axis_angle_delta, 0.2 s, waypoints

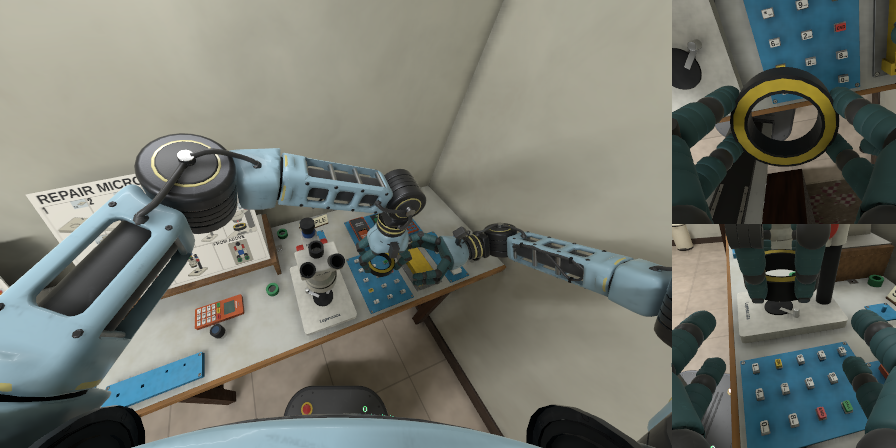R 430 -197 952, -11 96 -26, 99 12 0, 88, tips 19 -52 131, 19 52 131, -19 52 131, -19 -52 131. L 418 -113 974, 0 1 -100, 12 -99 -1, 56, tips 18 36 131, 19 -36 131, -19 -35 131, -19 37 131. Base. Head 0 50. Camera 131 -3 1460, 64 0 -77, 0 -100 0

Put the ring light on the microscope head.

right position: -0.2 1.1 -0.1; gripper: 8.8; thumb: 0.0 0.0 0.0; index: 0.0 0.0 0.0; middle: 0.0 0.0 0.0; ring: 0.0 0.0 0.0
left position: 0.0 0.0 0.0; gripper: 4.1; thumb: 0.0 -1.3 -0.1; index: 0.1 2.0 -0.4; middle: 0.1 2.1 -0.5; ring: 0.1 -1.9 -0.4
base: 0.0 0.0 0.0
head: -0.1 0.0
